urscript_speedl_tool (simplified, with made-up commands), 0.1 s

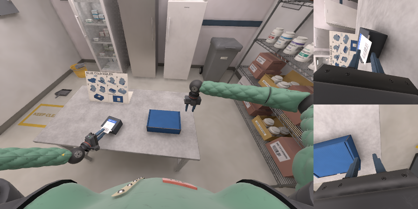R 258 647 506, -1 99 -17, 100 0 -9, 40. L -403 730 359, 33 34 88, -12 94 -32, 31. Base. Head 0 49. Camera 813, 0 76 66, 100 0 0

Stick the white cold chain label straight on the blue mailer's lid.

right: speedl(in_tool([-0.005, 0.002, 0.001, 0.00, 0.00, 0.00]), a=5)
right: rq_move(162)
left: speedl(in_tool([0.001, 0.002, 0.013, 0.00, 0.00, 0.00]), a=5)
left: rq_move(184)
set_base([-0.001, 0.000, 0.01])
set_head([0.00, 0.00])
